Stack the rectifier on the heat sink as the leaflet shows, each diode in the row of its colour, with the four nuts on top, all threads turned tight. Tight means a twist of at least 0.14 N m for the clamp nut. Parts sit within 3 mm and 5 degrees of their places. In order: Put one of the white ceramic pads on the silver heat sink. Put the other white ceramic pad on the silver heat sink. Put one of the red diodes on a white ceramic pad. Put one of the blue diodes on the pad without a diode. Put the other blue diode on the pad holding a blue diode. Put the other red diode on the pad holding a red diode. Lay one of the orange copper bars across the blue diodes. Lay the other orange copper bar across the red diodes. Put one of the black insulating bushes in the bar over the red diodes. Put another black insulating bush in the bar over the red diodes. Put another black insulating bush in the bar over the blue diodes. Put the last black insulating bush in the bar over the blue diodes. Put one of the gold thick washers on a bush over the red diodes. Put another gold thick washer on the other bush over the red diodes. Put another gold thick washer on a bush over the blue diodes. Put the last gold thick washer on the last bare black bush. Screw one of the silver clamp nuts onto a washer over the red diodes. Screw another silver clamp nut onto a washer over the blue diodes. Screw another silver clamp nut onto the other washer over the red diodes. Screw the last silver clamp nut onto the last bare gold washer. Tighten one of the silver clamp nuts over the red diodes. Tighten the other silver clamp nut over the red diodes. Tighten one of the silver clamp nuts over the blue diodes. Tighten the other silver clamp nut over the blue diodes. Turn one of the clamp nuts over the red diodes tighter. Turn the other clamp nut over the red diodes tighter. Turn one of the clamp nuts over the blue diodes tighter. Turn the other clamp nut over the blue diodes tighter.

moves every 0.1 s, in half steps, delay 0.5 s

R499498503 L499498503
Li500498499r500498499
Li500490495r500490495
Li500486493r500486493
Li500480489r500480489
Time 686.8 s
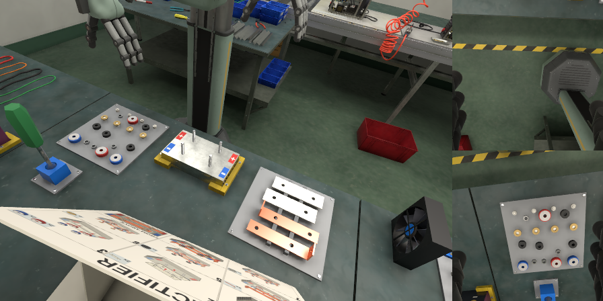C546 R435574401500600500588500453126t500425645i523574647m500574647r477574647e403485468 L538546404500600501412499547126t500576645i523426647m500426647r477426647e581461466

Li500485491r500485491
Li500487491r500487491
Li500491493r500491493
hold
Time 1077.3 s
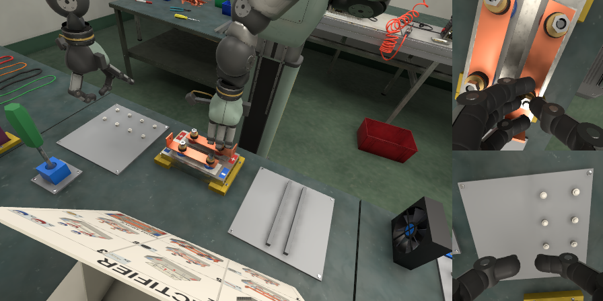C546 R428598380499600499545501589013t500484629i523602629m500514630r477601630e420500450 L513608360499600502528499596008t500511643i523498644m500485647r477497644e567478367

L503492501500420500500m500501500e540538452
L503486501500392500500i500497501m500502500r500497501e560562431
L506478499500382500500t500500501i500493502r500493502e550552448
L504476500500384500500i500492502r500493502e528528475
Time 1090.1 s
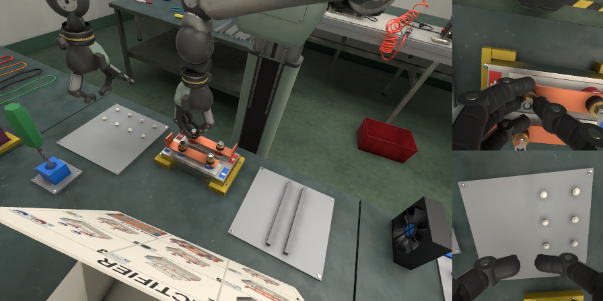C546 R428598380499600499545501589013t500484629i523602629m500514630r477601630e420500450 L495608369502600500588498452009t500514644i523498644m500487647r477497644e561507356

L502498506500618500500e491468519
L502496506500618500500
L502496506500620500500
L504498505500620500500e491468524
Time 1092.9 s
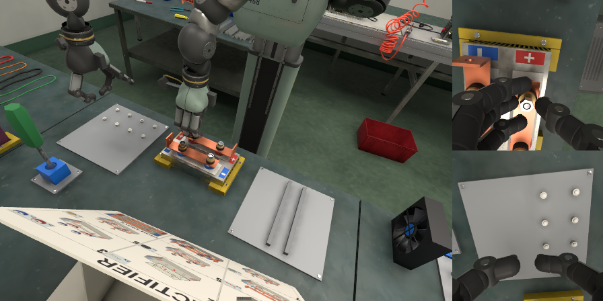C546 R428598380499600499545501589013t500484629i523602629m500514630r477601630e420500450 L494608369500600502541499591016t500517644i523495644m500483647r477494644e552482374

L503498501500384500500
L503500501501382502500i500499500
L503500503501380502500e504530485
L503498501502382499500
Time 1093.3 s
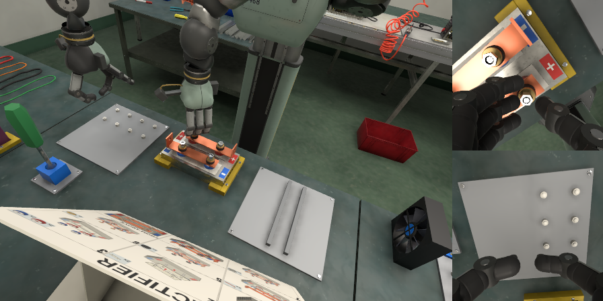C546 R428598380499600499545501589013t500484629i523602629m500514630r477601630e420500449 L495605369499600500452499588015t500517645i523487646m500485647r477487646e558487366

L501498502502384499500
L502500504500382500500
L503500503500384500500e496522495
L503498501500384500500
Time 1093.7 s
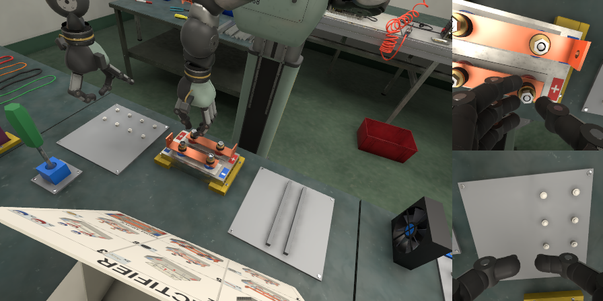C546 R428598380499600499545501589013t500484629i523602629m500514630r477601630e420500450 L495605369498600499401498517014t500517645i523485647m500485647r477486647e561495360

L503498501500384500500
L503498501500384500500e498524494
L503498501500384500500e494508501
L501500502502384499500e493502503
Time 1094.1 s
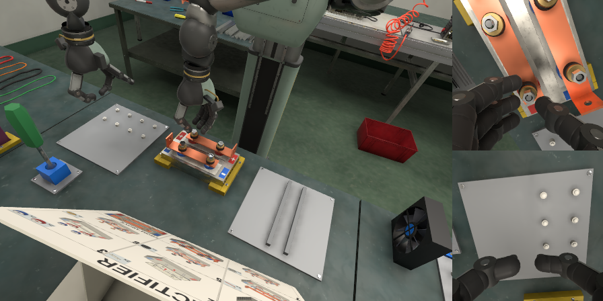C546 R428598380499600499545501589013t500484629i523602629m500514630r477601630e420500450 L495605369500600498424499435014t500517645i523485647m500485647r477486647e562501357

L501500502500384500500e494502502
L502498499500380500500e498502501
L504498498500384500500e500502500
L504498498500382500500e503508497
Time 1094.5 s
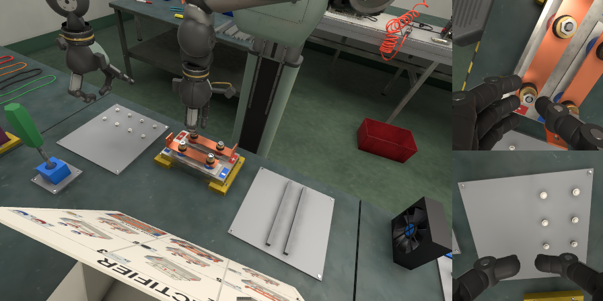C546 R428598380499600499545501589013t500484629i523602629m500514630r477601630e420500450 L495605369501600498492498400014t500517645i523485647m500485647r477486647e562506356

L503498501501382502500e503506497
L503498501501380502500e505506496
L503498501500382500500
L503500501500388500500e505526491
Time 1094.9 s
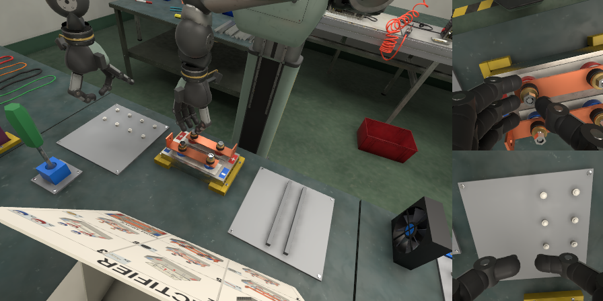C546 R428598380499600499545501589013t500484629i523602629m500514630r477601630e420500450 L494605369502600500572498431014t500517645i523485647m500485647r477486647e561506356

L504504500500412500500
L504506500500438500500e501510497
L503510501500450500500
L501508502500452500500e501544493
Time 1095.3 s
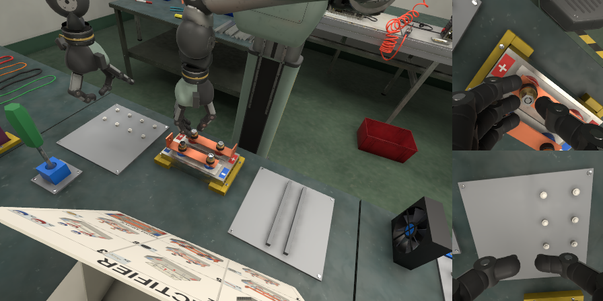C546 R428598380499600499545501589013t500484629i523602629m500514630r477601630e420500450 L494605369501600501599499515014t500517645i523485647m500485647r477486647e562507356

L502508499500462500500t500496500i500503500m500503500r500503500e507584486
L505506496502480499500t500494500i500505500m500505500r500505500e505564491
Lm500505500r500505500
Lt500499499i500505500m500500499r500505500
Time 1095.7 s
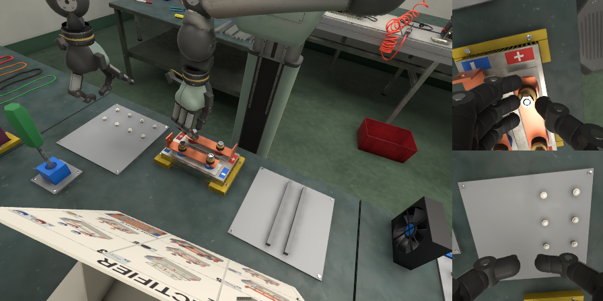C546 R428598380499600499545501589013t500484629i523602629m500514630r477601630e420500450 L494606369500600502564499577014t500517645i523485647m500485647r477486647e563511354

Li500505500m500499499r500505500
L504502498i500505500r500505500
Lt500497499i500501500m500501500r500501500
L503500501498502501500t500493498i500501499m500503500r500501499
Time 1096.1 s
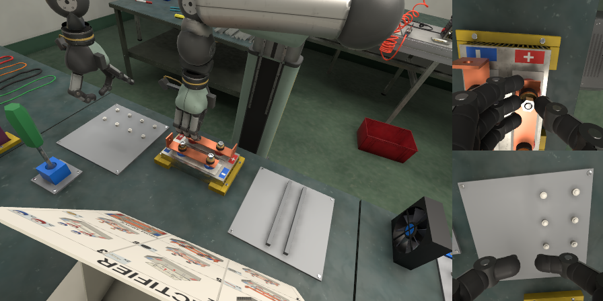C546 R428598380499600499545501589013t500484629i523602629m500514630r477601630e420500450 L494608369500600503545498589012t500516646i523487647m500486647r477488647e564523352

L503498503498506501500t500491497i500501498m500504499r500501498
L503498503498526501500t500491497e495470504
L503498503500570500500i500501499m500505498r500501499e491450508
L503498501500604500500t500492497i500501500m500506498r500501500
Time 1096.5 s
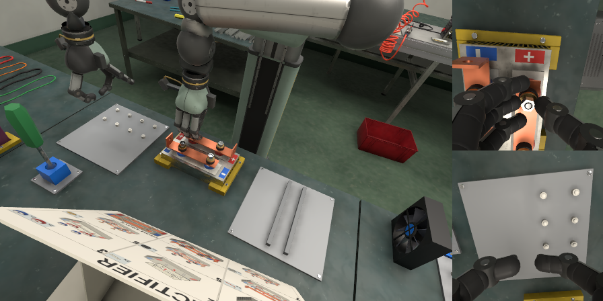C546 R428598380499600499545501589013t500484629i523602629m500514630r477601630e420500450 L494608369500600503545498589013t500516645i523493647m500486646r477493647e564523352

L501498502501616502500t500492497m500507498r500502500e492470508
L501498502501616502500t500491497i500502500
L501498502500616500500t500490496m500508497r500502499e488468512
L499498503498618501500
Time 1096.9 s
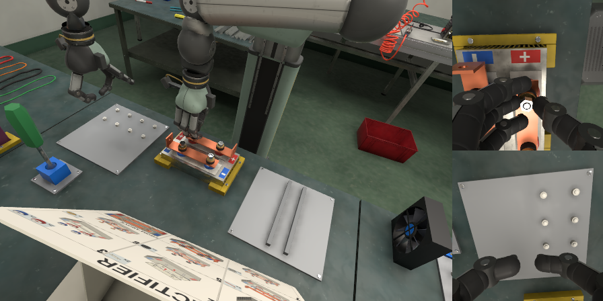C546 R428598380499600499545501589013t500484629i523602629m500514630r477601630e420500450 L494608369500600502553499585011t500514645i523494645m500485647r477495645e564520353

L499498503499618503500i500501499
L500496504501618502500e489466515
L500498504500618500500
L498498505500620500500
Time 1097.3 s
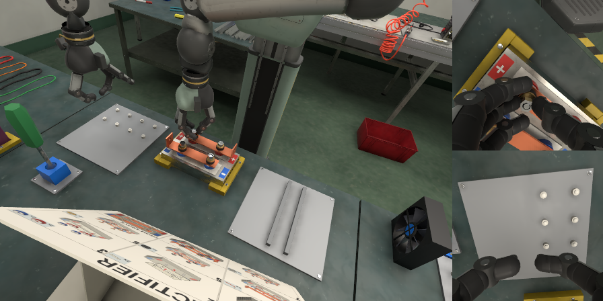C546 R428598380499600499545501589013t500484629i523602629m500514630r477601630e420500450 L495608369501600502598498519010t500513645i523495645m500486647r477496645e562513354

L499496507500616500500
L501496506500616500500e487464521
L501498506501616502500
L501498508501618502500
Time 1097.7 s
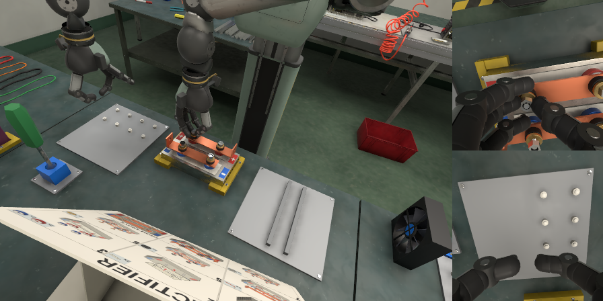C546 R428598380499600499545501589013t500484629i523602629m500514630r477601630e420500450 L495608369502600500577499436009t500513645i523497644m500486646r477498644e561505357

L503496507500620500500
L503496507500618500500e487466525
L503498507500618500500e486466528
L504496505500616500500e487472525
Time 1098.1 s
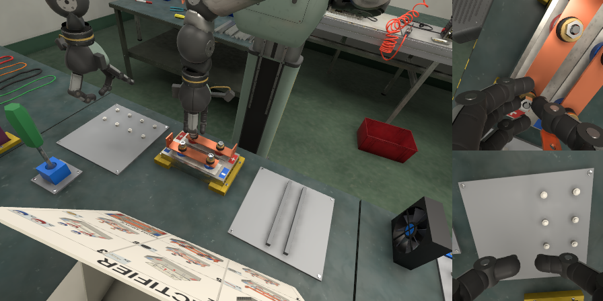C546 R428598380499600499545501589013t500484629i523602629m500514630r477601630e420500450 L495608368501600498488498401009t500513645i523497644m500486646r477498644e558498361

L504496505500618500500
L503498503501618502500
L503498503501612502500e493488514
L504498500498610501500e495496509
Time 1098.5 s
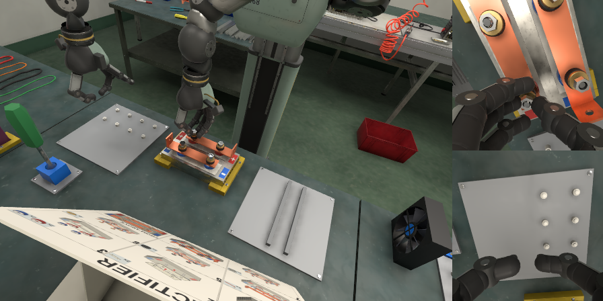C546 R428598380499600499545501589013t500484629i523602629m500514630r477601630e419500450 L494608369500600498415499448009t500513645i523497644m500486646r477498644e557490365

L504498498498612501500m500508497e498502501
L502498499500612500500e500506496
L502498499500610500500e497504499
L502498499499612503500t500494497m500506498e497504499
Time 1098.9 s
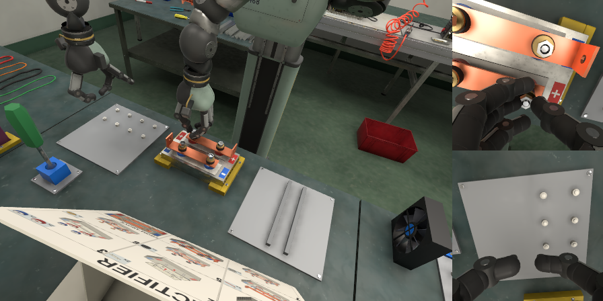C546 R428598380499600499545501589013t500484629i523602629m500514630r477601630e419500450 L495608369499600500406499533008t500512645i523497644m500486646r477498644e554484370

L500498500499614503500t500498499m500502499
L500498500500608500500t500501500m500499500
L498498501500568500500i500499500r500499500
Li500498500m500499500r500498500
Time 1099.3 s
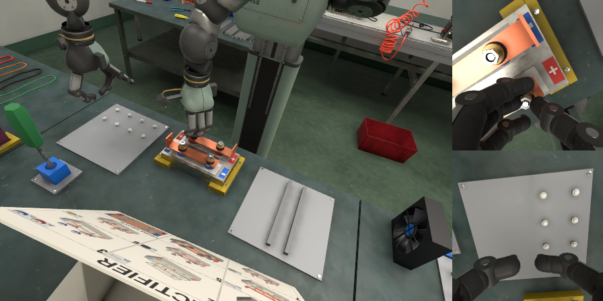C546 R428598380499600499545501589013t500484629i523602629m500514630r477601630e420500450 L495608369499600501463499593008t500512644i523497644m500486646r477498644e554484371

Lt500500499
Lt500502500i500496500m500497500r500496500
Lt500503500
L503496501500474500500m500499500e513520475
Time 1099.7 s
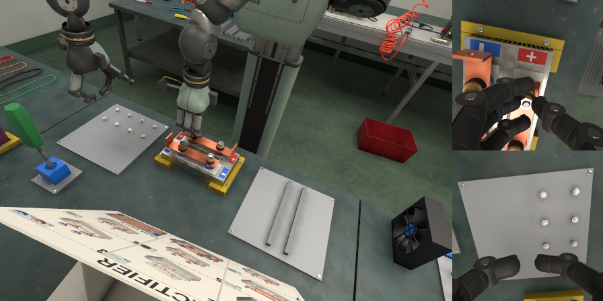C546 R428598380499600499545501589013t500484629i523602629m500514630r477601630e420500449 L495608369500600502534499594010t500513645i523497644m500485646r477498644e552482374

L504490500500426500500t500501500m500501500
L506488499500394500500i500495502r500494502
L505488502500382500500i500494502m500502500r500493502
L503490503500382500500i500494502m500502500
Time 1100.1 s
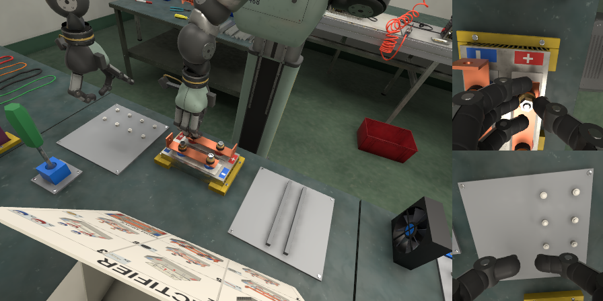C546 R428598380499600499545501589013t500484629i523602629m500514630r477601630e420500450 L494608369500600502544498590013t500515645i523495644m500484646r477496644e552481375

L503494503500382500500i500496501r500496501
L503498501502380499500
L503500501502380499500
L503500501500382500500
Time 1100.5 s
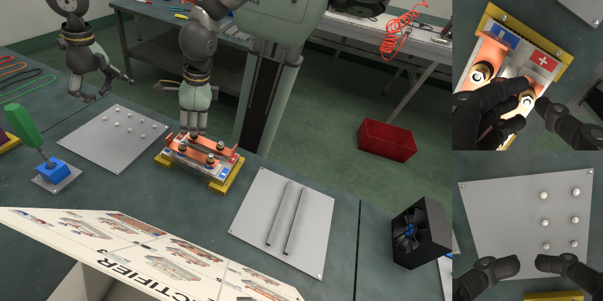C546 R428598380499600499545501589013t500484629i523602629m500514630r477601630e420500450 L494606369499600501498499600016t500516645i523492644m500483646r477492645e556485369

L503498503500384500500r500499500
L503498503500382500500
L503500503500382500500e498530490
L503500501500384500500i500499500e494520496
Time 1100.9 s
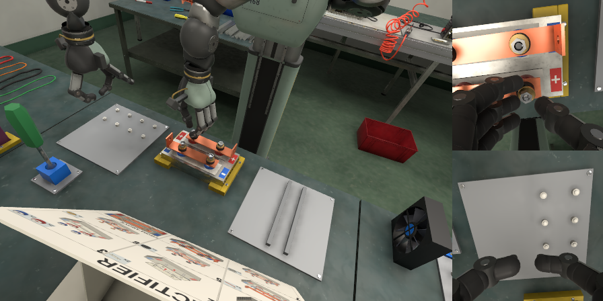C546 R428598380499600499545501589013t500484629i523602629m500514630r477601630e420500450 L495605369499600500414499550014t500517645i523486646m500485646r477486646e560491363

L503498501500386500500
L501498502500386500500
L503500501500384500500e499530492
L503500501500384500500e497518497
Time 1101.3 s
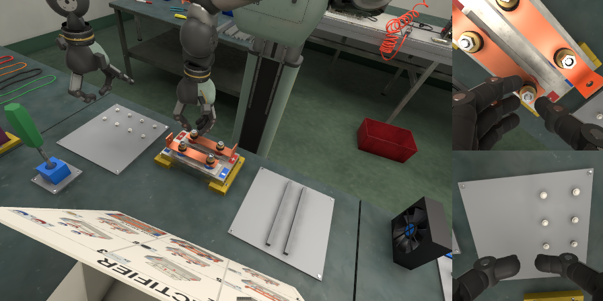C546 R428598380499600499545501589013t500484629i523602629m500514630r477601630e420500450 L495605369499600499406499465014t500517645i523486646m500485646r477485646e561499358

L503498501502384499500e492498506
L501498502500386500500
L503498501500384500500e498502501
L504500500501380502500e503506497
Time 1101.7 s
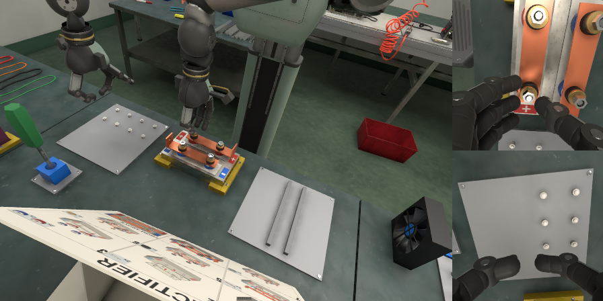C546 R428598380499600499545501589013t500484629i523602629m500514630r477601630e420500450 L494605369501600498468499405014t500517645i523485646m500485646r477485646e561504357

L502496499500384500500e498500501
L503500501500384500500e499508498
L502498499500384500500e503506497
L504498500500382500500e505508496
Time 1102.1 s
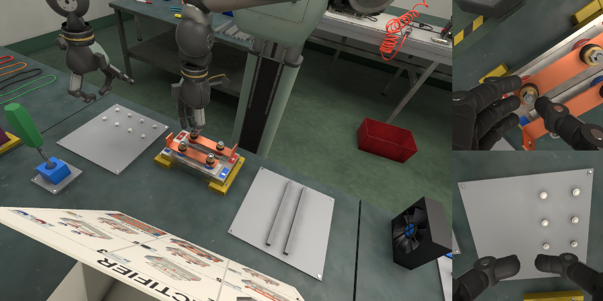C546 R428598380499600499545501589013t500484629i523602629m500514630r477601630e420500450 L494605369502600499554498416014t500517645i523485646m500485646r477485646e561506356

L503498501500380500500
L503502501501394502500e507528491
L504506498500422500500
L504508500500442500500e501510497
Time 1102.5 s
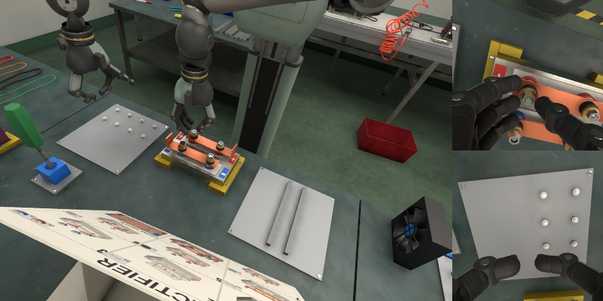C546 R428598380499600499545501589013t500484629i523602629m500514630r477601630e420500450 L494605369502600501599498488014t500517645i523485646m500485646r477485646e561507356

L503508503500450500500e497514499
L501508502500452500500e504564489
L502508499500468500500t500496500i500503500m500504500r500504500e504586489
L505506496t500495500i500504500m500501500
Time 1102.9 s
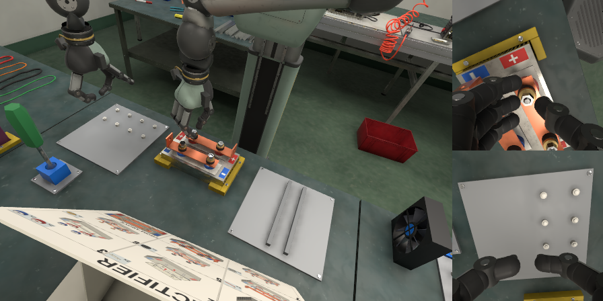C546 R428598380499600499545501589013t500484629i523602629m500514630r477601630e420500450 L494606369500600502576499565014t500517645i523485646m500485646r477485646e563510354

L503500497500498500500t500498500i500504500m500499500r500505500
Lt500500499i500504500r500505500
Lt500500499i500504500m500499500r500505500
Li500504500r500505500
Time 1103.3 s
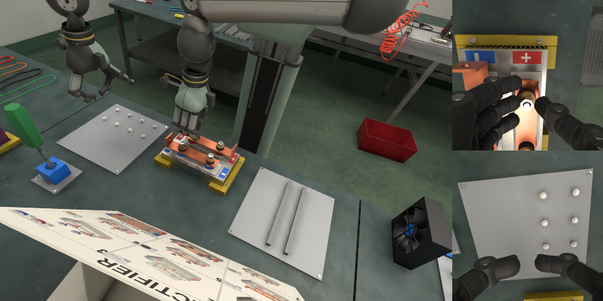C546 R428598380499600499545501589013t500484629i523602629m500514630r477601630e420500450 L494608369500600502547498588014t500516645i523485646m500485646r477485646e564518353

Li500504500r500505500
L505498502500504500500i500504500r500503500
L504498505498510501500t500496499i500500499m500502500r500500499e498488501
L504498505498542501500t500492497i500501499m500504499r500501498e495462504
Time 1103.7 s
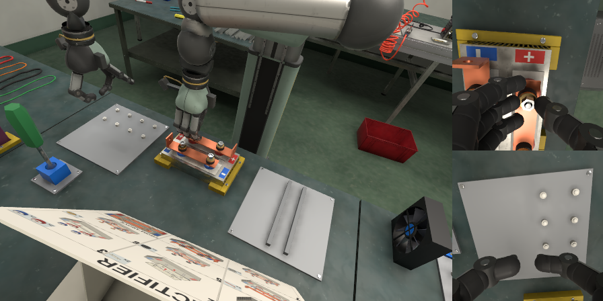C546 R428598380499600499545501589013t500484629i523602629m500514630r477601630e420500450 L494608369500600502545498590014t500516645i523489646m500485647r477490647e564523352

L502496504500586500500t500490496i500502498m500505498r500502498e491452508
L501496502500610500500t500493497i500501499r500502499
L501498502501616502500t500493498i500502500r500502500e491472508
L501498502501618502500t500493498i500501500m500505499
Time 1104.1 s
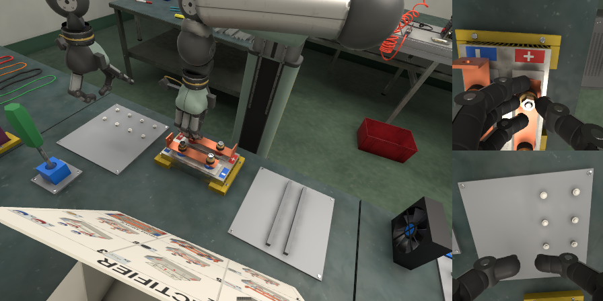C546 R428598380499600499545501589013t500484629i523602629m500514630r477601630e420500450 L494608369500600502547498588015t500517645i523494646m500484647r477495647e564523352

L500498500500616500500i500502500m500505499r500502500
L501498502500618500500t500492497e487468514
L499498503500618500500i500502499m500506498r500502499
L499498503500616500500t500491496
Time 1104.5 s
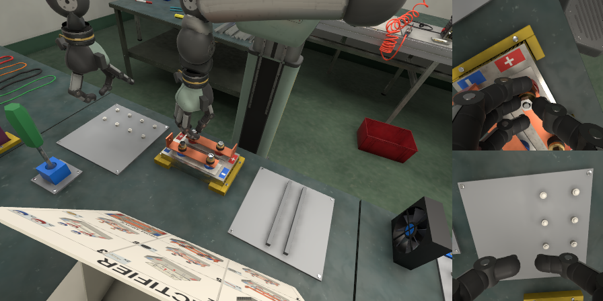C546 R428598380499600499545501589013t500484629i523602629m500514630r477601630e420500450 L494608369501600501591498541010t500513644i523495645m500486646r477497645e563515354

L499498503501614502500e491468515
L500498504501618502500
L501498506499620503500
L499498507501618502500e489466520
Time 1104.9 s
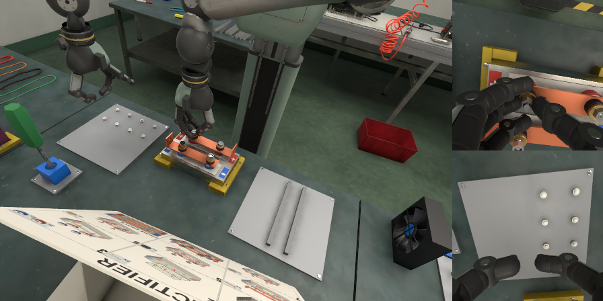C546 R428598380499600499545501589013t500484629i523602629m500514630r477601630e420500449 L495608369502600500589498455009t500513644i523497645m500486646r477499645e561508356

L499498507500616500500
L501498506500616500500
L501498508500620500500t500492497
L503498507500620500500
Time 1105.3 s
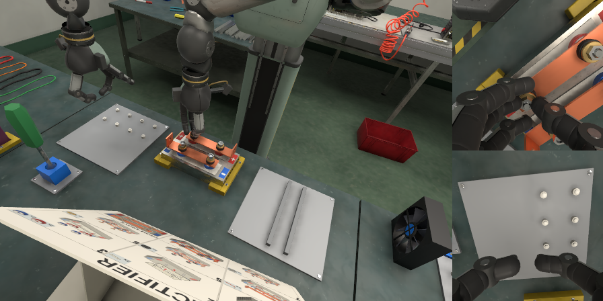C546 R428598380499600499545501589013t500484629i523602629m500514630r477601630e420500450 L495608369502600499533499406009t500513644i523498644m500487646r477500644e559501359

L502498506501618502500e489470524
L502498506501618502500
L504500505500620500500
L503500503500616500500m500507498
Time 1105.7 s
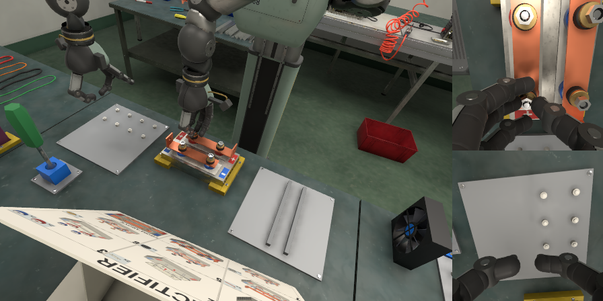C546 R428598380499600499545501589013t500484629i523602629m500514630r477601630e419500450 L495608368501600498448499414008t500513644i523498644m500487646r477500644e557493363

L503500503500614500500e492492512
L503500503498612501500e495498504
L503500501500612500500e499504498
L503500501500610500500e501510493
